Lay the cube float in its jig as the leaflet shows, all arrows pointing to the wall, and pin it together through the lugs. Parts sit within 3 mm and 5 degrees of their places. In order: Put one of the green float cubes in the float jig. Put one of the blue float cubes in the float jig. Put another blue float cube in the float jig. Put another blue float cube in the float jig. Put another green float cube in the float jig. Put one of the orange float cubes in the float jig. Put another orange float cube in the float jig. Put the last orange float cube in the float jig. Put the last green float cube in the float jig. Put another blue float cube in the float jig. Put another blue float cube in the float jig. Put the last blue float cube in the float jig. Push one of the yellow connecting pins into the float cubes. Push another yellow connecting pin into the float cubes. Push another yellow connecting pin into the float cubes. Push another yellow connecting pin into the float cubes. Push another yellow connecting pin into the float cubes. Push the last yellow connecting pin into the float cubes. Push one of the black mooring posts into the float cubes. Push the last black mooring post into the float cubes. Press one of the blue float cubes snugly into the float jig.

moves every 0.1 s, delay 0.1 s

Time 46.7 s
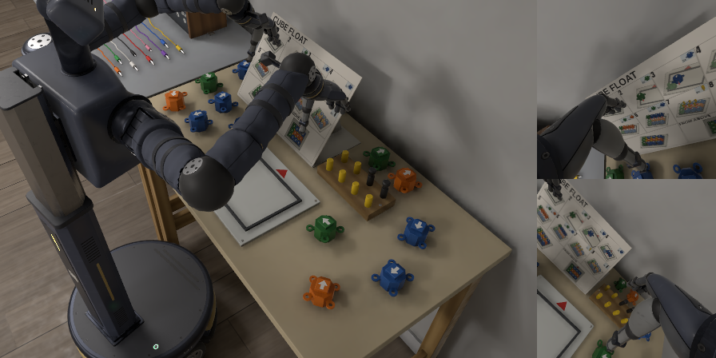C547 R531700484500600500568500573096t515488623i521606624m504606625r487607622l472604602e476663397 L497713575500600500432500426096t515512623i521394624m504394625r487393622l472396602e412686596

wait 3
Re500497499 Le500498501
hold
Re499492499 Le499497502
R499501500e499490499 L499501500e499496502
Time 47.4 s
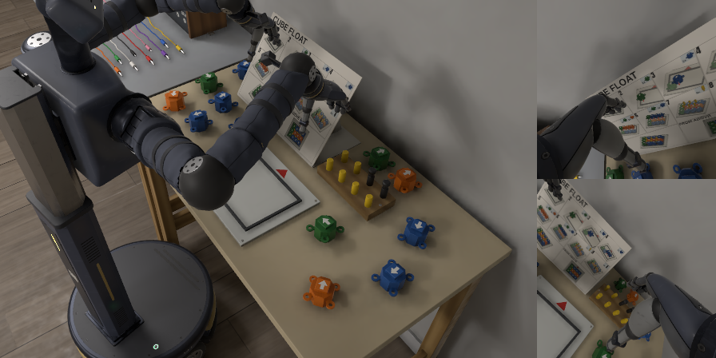C547 R532700484500600500568500573096t515488623i521606624m504606625r487607622l472604602e476663396 L497713575500600500432500426096t515512623i521394624m504394625r487393622l472396602e412685596

Re499488499 Le499494502
Re499488499 Le499495502
Re500487499 L500501500e499494502
Re500486499 Le499493502
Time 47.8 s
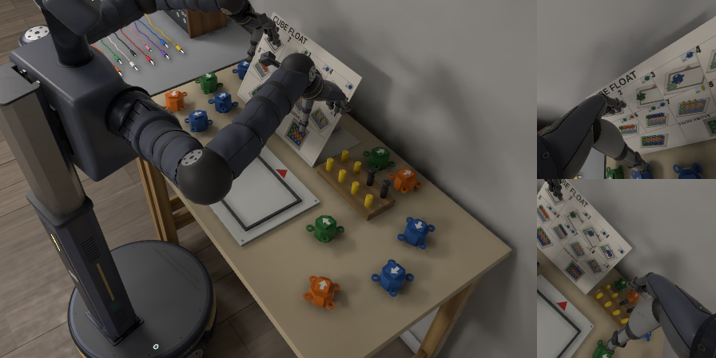C547 R531700484500600500568500573096t515488623i521606624m504606625r487607622l472604602e476658396 L497713575500600500432500426096t515512623i521394624m504394625r487393622l472396602e411683597

Re500484500 Le499492502
Re500482500 Le499492502
R500500500e501481500 Le499491502
Re501480500 Le499491501
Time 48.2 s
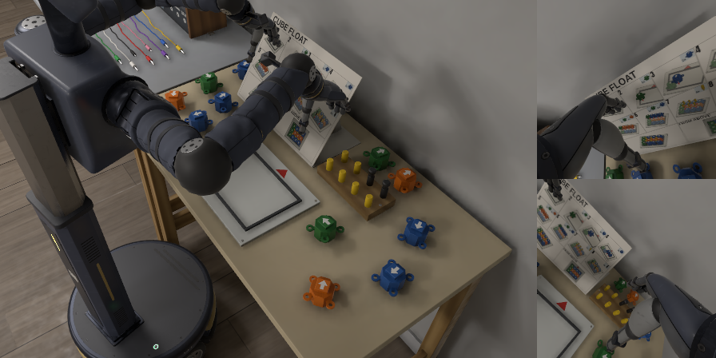C547 R531700484500600500568500573096t515488623i521606624m504606625r487607622l472604602e476651396 L497713575500600500432500426096t515512623i521394624m504394625r487393622l472396602e411679597

Re502480501 Le499491501
Re502480501 Le498490501
Re503481501 Le498490501
Re503481501 Le499490501
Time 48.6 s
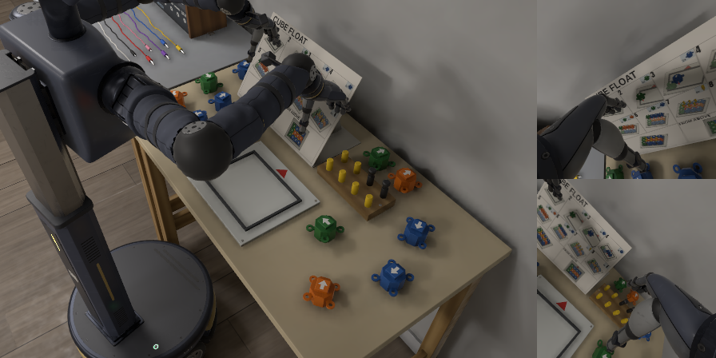C547 R532700484500600500568500573096t515488623i521606624m504606625r487607622l472604602e477642396 L497713575500600500432500426096t515512623i521394624m504394625r487393622l472396602e411675598

Re504481502 Le499491500
Re504481502 Le499491500
Re505482502 Le499491500
Re505483502 Le499490500
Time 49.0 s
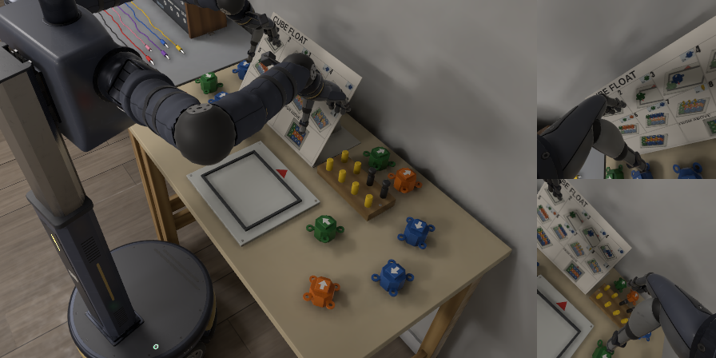C547 R532700484500600500568500573096t515488623i521606624m504606625r487607622l472604602e478634397 L497713575500600500432500426096t515512623i521394624m504394625r487393622l472396602e410671598

Re506484502 Le499491499
Re506484502 Le499490499
Re506484502 Le499490499
Re506486502 Le499490499
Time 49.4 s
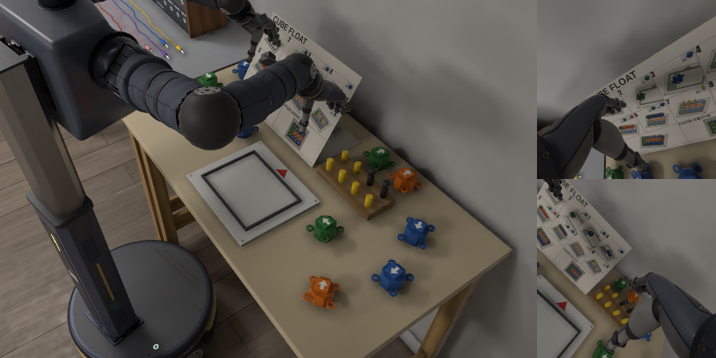C547 R532700484500600500568500573096t515488623i521606624m504606625r487607622l472604602e481626398 L497713575500600500433500426096t515512623i521394624m504394625r487393622l472396602e410666598

Re506488502 L500499500e499490499
R500499500e506489502 Le499491498
Re506489501 Le499492498
Re505492501 Le499493499
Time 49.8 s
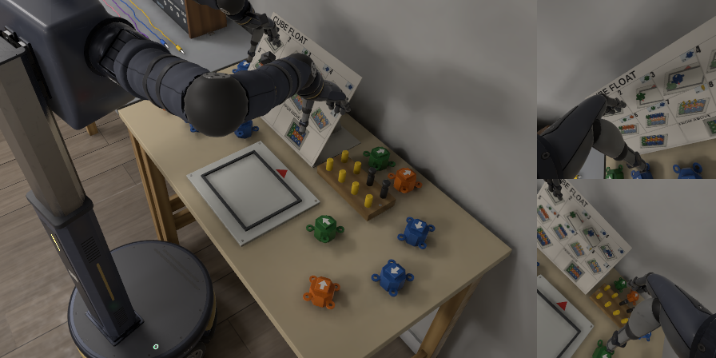C547 R531700484500600500568500573096t515488623i521606624m504606625r487607622l472604602e484621399 L497713575500600500432500426096t515512623i521394624m504394625r487393622l472396602e409662597

Re504494501 Le499495499
L500499500
Re502496501 Le500496500
L499499500
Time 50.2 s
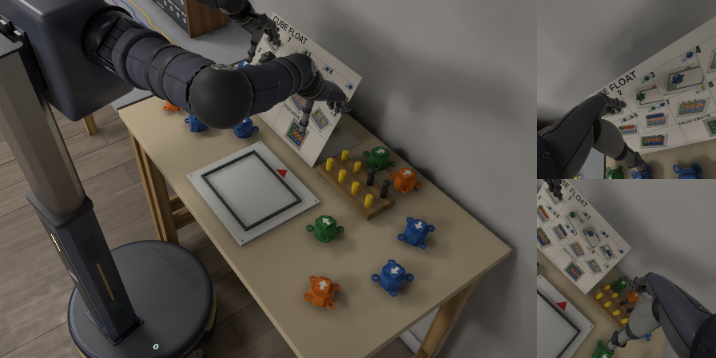C547 R532700484500600500568500573096t515488623i521606624m504606625r487607622l472604602e485618399 L497713575500600500432500426096t515512623i521394624m504394625r487393622l472396602e409660596

Re501497500 Le499497500
R499499500
hold
hold
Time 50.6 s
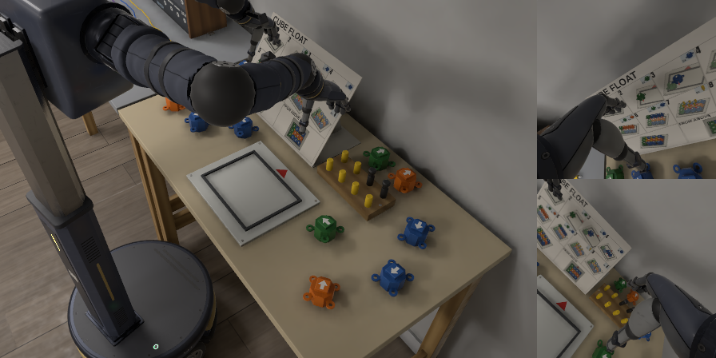C547 R532700484500600500568500573096t515488623i521606624m504606625r487607622l472604602e486617399 L497713575500600500432500426096t515512623i521394624m504394625r487393622l472396602e409659596

hold
R500499501
R500499502 L499499502 B500500498
R500500503500499500500 L498500503 B500500495
R500500503 L497500503500499500500 B500500492
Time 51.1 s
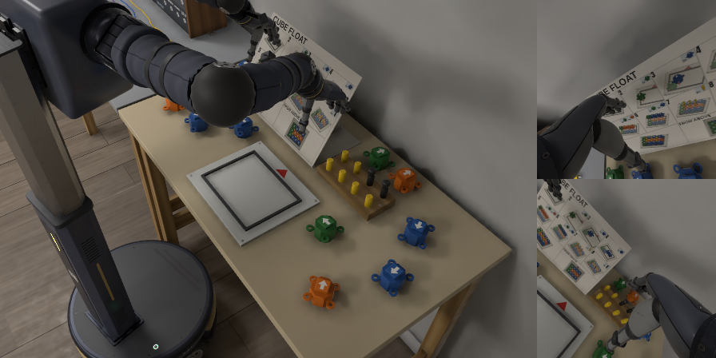C547 R532700484500600500568500573096t515488623i521606624m504606625r487607622l472604602e486617399 L497713575500600500432500426096t515512623i521394624m504394625r487393622l472396602e409659596

R500500505500499500500 L497500503 B500500489
R500500507500499500500 L496499504500499500500 B500500487
R500500509500498500500 L494499506500498500500 B500500485
R500499512500498500500 L493500510500497500500 B500500483
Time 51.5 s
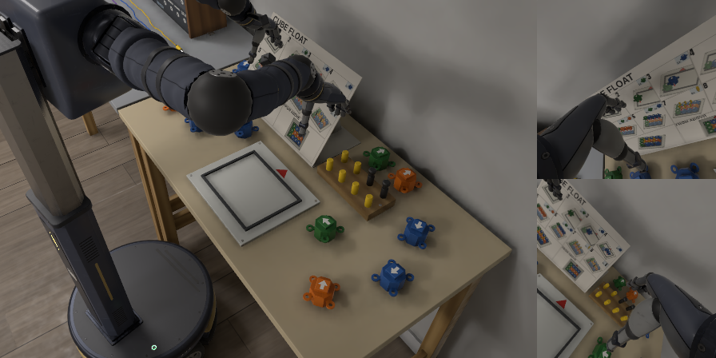C547 R532700481500600500569500572096t515488623i521606624m504606625r487607622l472604602e485619397 L498713573500600500431500428096t515512623i521394624m504394625r487393622l472396602e411659597

R500499515500497500500 L491500512500497500500 B500500481
R500500516500497500500 L490500513500497500500 B500500479
R500500518500497500500 L489500514500497500500 B500500478
R501500520500496500500 L489500515500496500500 B500500478
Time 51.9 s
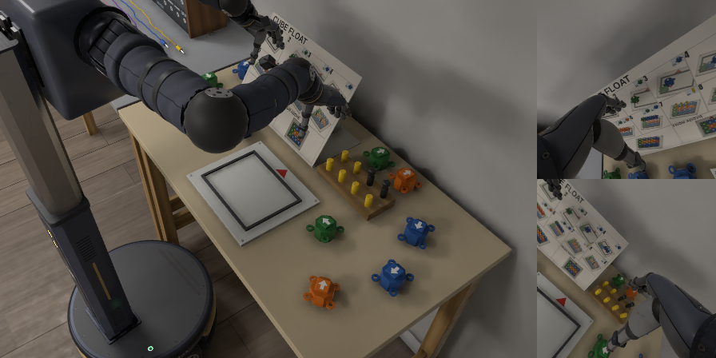C547 R531700479500600500570500571096t515488623i521606624m504606625r487607622l472604602e484624393 L499713572500600500430500428096t515512623i521394624m504394625r487393622l472396602e414660598

R501500521500496500500 L488500517500496500500 B500500478
R501499522500496500500 L487500517500496500500e489497511 B500500477
R501499522500495499500 L487499517500496500500 B500500477
R500500522500495499500 L487499518500495500500 B500500478
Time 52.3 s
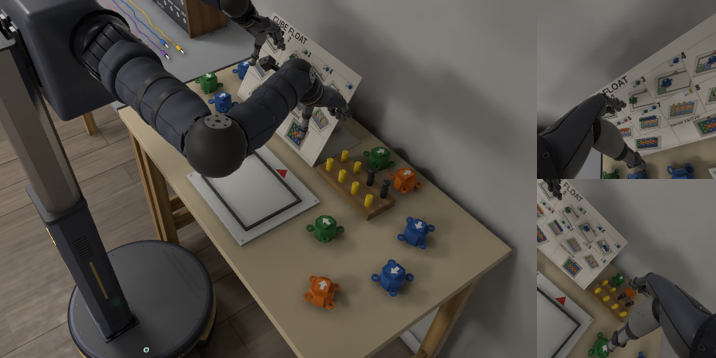C547 R531700478500600500571501571096t515488623i521606624m504606625r487607622l472604602e483634389 L500713570500600500430500429096t515512623i521394624m504394625r487393622l472396602e416659601

R500500522500496500500 L487500517500495501500 B500500479
R501499522500496500500 L487500517500496501500 B500500480
R501499521500496500500 L488500517500496500500 B500500482
R501500520500496500500 L489500516500496500500 B500500484
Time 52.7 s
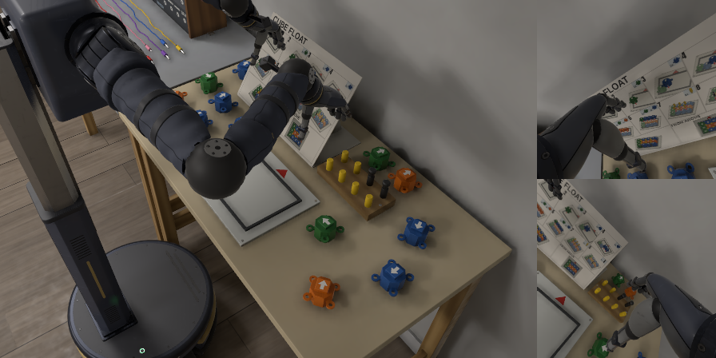C547 R531700478500600500571500571096t515488623i521606624m504606625r487607622l472604602e482644387 L500713571500600500430500429096t515512623i521394624m504394625r487393622l472396602e419659603

R500500519500496500500 L489500514500497500500 B500500486
R500499517500497500500 L490500513500497500500e491496509 B500500488
R500500514500498500500 L492500511500497500500 B500500491
R500500512501498500500 L493499509500498500500 B500500493
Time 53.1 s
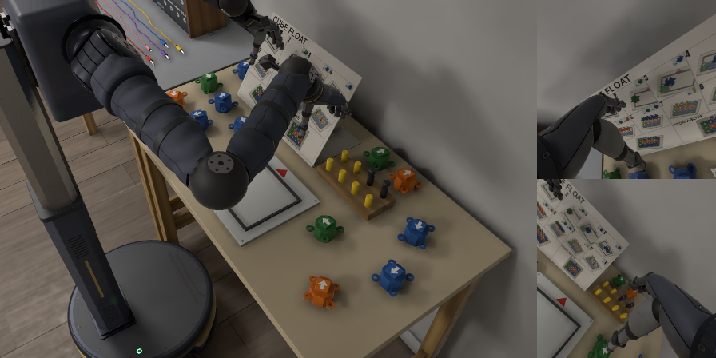C547 R531700480500600500570501572096t515488623i521606624m504606625r487607622l472604602e483652388 L499713572500600500430500428096t515512623i521394624m504394625r487393622l472396602e419659606

R500500510500498500500 L494500507500498500500
R500500508 L495500506
R500500506500499499500 L496500505500499500500
R500499504 L498500504
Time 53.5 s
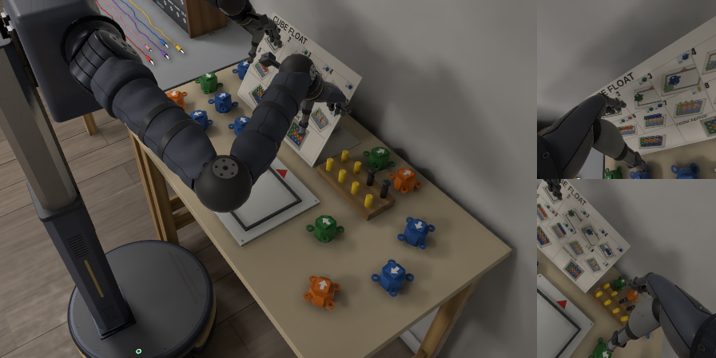C547 R531700482499600500569501572096t515488623i521606624m504606625r487607622l472604602e484656390 L498713574500600500432500427096t515512623i521394624m504394625r487393622l472396602e418659608

R500499503500499500500 L499500502
R500500501
hold
hold
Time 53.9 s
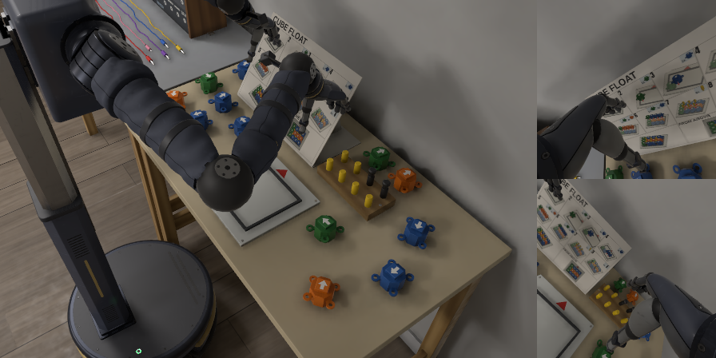C547 R532700483500600500568500573096t515488623i521606624m504606625r487607622l472604602e485657391 L497713575500600500432500427096t515512623i521394624m504394625r487393622l472396602e417659608

L499499500
hold
L500499500
L500500500
Ri499500500m500490500r500497501
Ri497500500m500466493r500476499l501488505
